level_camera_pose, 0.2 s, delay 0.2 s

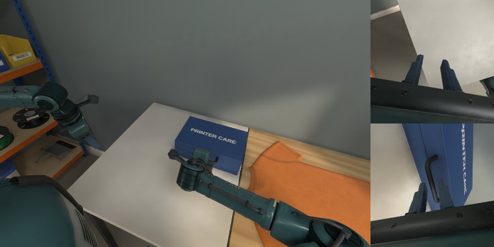R 93 530 427, 29 61 74, 22 -80 56, 22. L -298 467 443, 20 97 17, 62 1 -78, 35. Base. Camera 605, 3 64 77, 100 -5 0
R523633357529561574522420556022 L426617361520597517562501422035 B500500500

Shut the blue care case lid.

R523631354529560574522420556022
